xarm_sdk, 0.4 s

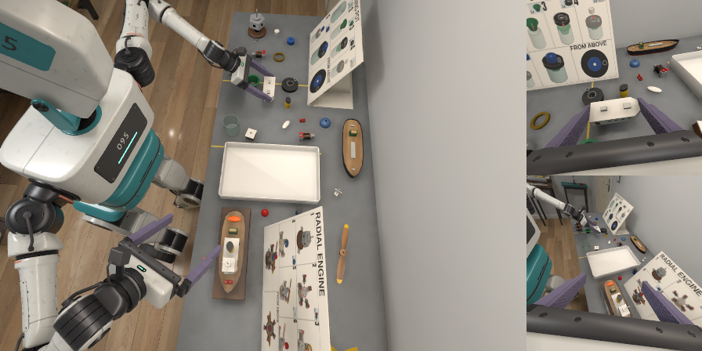R 409 -166 348, 20 73 -65, 97 -24 2, 128. L 385 520 72, 75 18 -64, 23 -97 0, 107. Base. Camera 602 -244 1004, -12 38 -92, 95 31 1
right.set_servo_cartesian([409.5, -166.4, 348.2, 178.0, -49.2, 77.7])
right.set_gripper_position(850)
left.set_servo_cartesian([384.5, 520.0, 71.6, -179.6, -50.5, 13.2])
left.set_gripper_position(711)
base.move(0.0, 0.0, 0.0)

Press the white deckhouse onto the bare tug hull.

right.set_servo_cartesian([409.8, -166.6, 348.1, 178.0, -49.2, 77.7])
left.set_servo_cartesian([457.1, 490.7, 112.5, -179.6, -50.4, 13.2])
left.set_gripper_position(645)
